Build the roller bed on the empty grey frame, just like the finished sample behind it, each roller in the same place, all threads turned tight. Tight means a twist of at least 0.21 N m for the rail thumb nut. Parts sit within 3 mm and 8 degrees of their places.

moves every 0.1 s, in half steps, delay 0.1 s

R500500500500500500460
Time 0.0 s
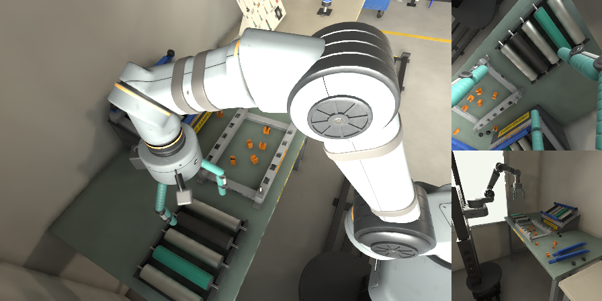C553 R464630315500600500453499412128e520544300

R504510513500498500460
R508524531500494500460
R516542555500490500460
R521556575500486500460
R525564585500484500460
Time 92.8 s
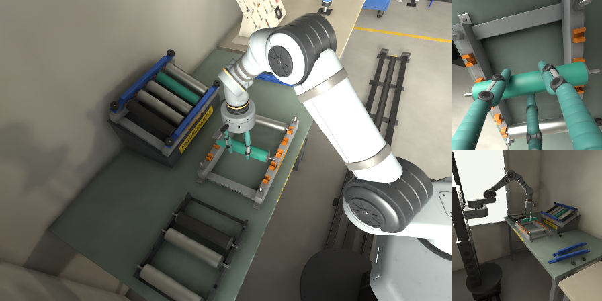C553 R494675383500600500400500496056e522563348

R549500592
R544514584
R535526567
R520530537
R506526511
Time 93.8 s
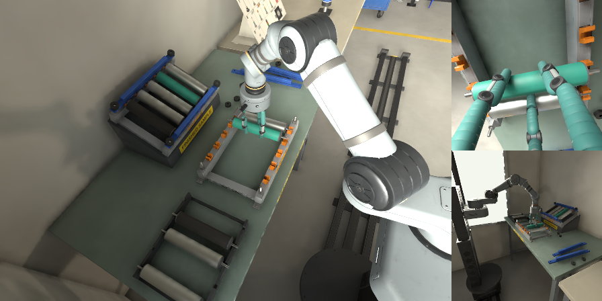C553 R506682408500600501400500496056e529572367

hold
R500500500
R501502499499500499500
R501504499
R503504500
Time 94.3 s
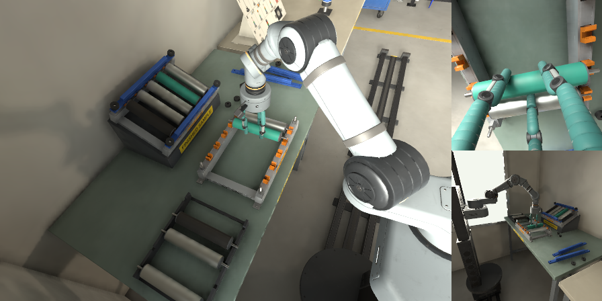C553 R507683408500600500400500496056e529573367

R501504499
R501506499
R500508500
R500506500
R500506500
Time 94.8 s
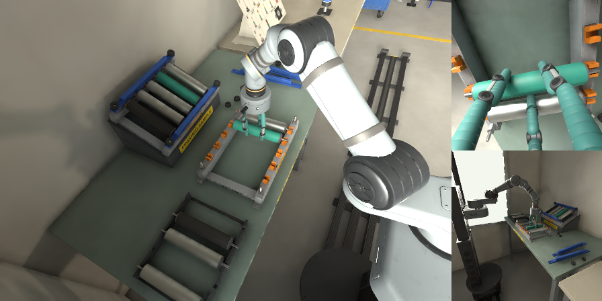C553 R507685408500600500400500496056e529574368

R501508499
R501506499
hold
hold
R500502500499500499510
R499502499499500499508
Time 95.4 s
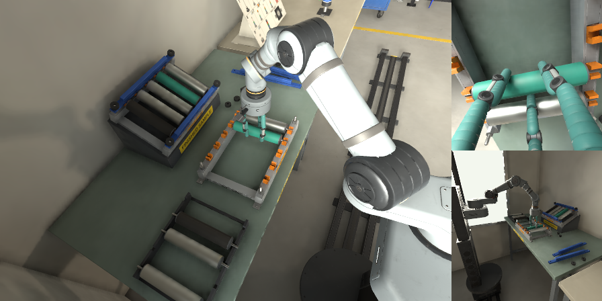C553 R507687408500600500400500496056e529575368

hold
R500500500500500500500
R500496500
R501478499
R496460493
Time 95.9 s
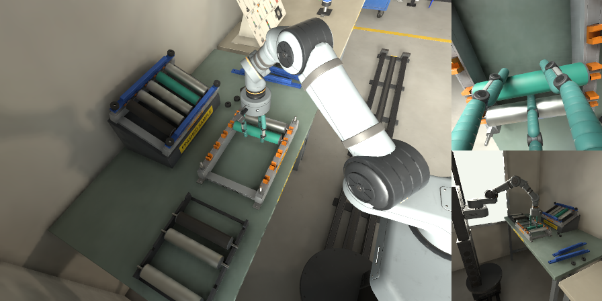C553 R507687408500600500400500496064e529575368

R485452470
R469454443
R459466422
R454482411
R451492408
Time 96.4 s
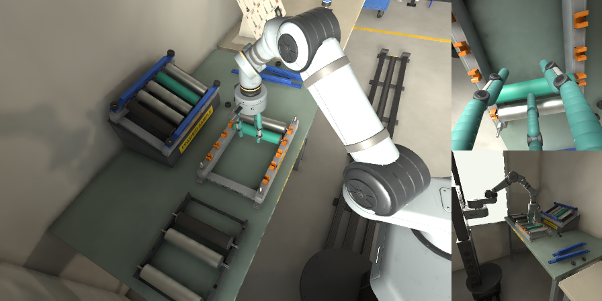C553 R501676397500600500400500496064e526566358

R451498408
R451500408e469492432
R451500408
R449498407
R451500408
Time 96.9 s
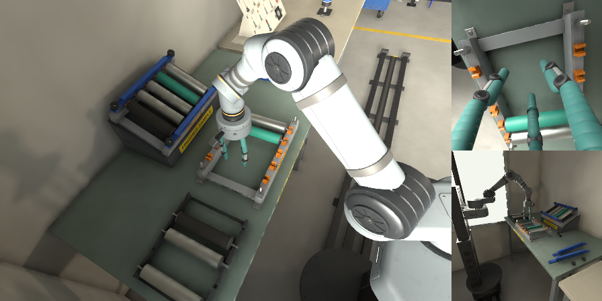C553 R488675371500600500400500496064e518562339

R452500409
R449500409
R451500408
R451500408
R451500408500502500500
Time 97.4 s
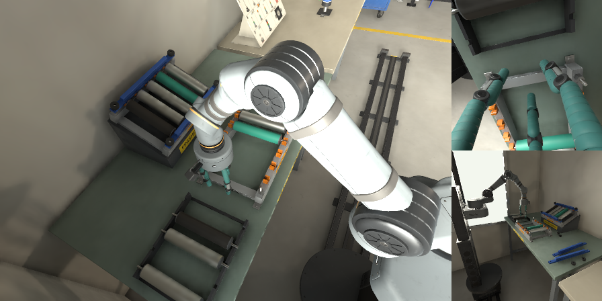C553 R474675346500600500400500496064e510561322

R451500408
R449500409
R451502408
R452504409
R452512412
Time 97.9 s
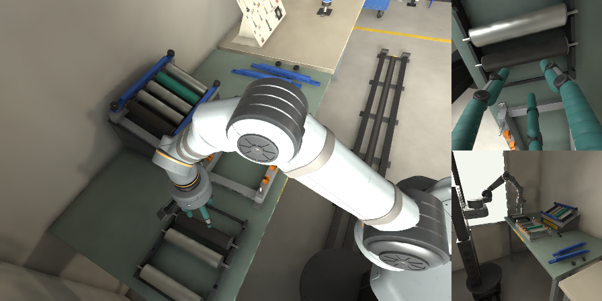C553 R461675320501600500400501497064e503563305

R456526419
R465538433
R479536462
R493530487
R500516500
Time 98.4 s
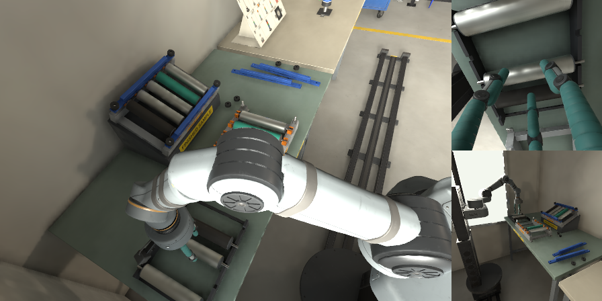C553 R451682301501600500400501497064e496572294

hold
R500500500
hold
R500502500
R500512500
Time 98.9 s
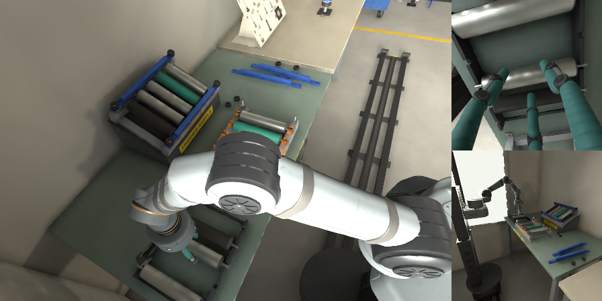C553 R451684301500600500400500497064e496573294

R501526501500498500500
R501536501
R501538501
R500530500501500501500
R500518500
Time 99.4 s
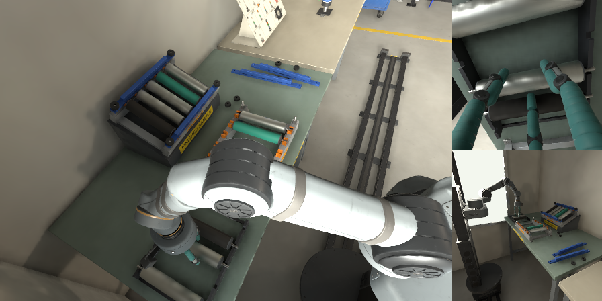C553 R451691301501600500400501496064e494577294

R500508500
R500502500
hold
R500500500500500500484
hold
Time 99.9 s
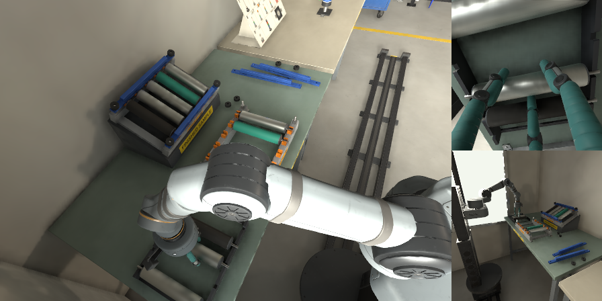C553 R451694301500600500400500496064e493579294

hold
hold
hold
hold
hold
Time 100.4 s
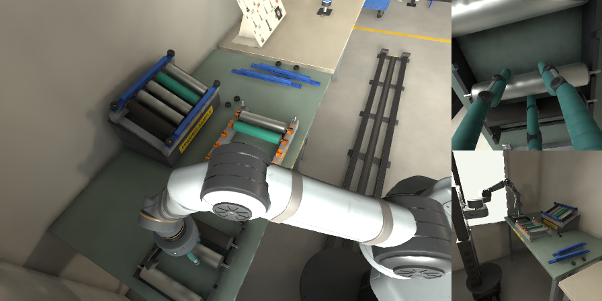C553 R451694301500600500400500496057e493579294

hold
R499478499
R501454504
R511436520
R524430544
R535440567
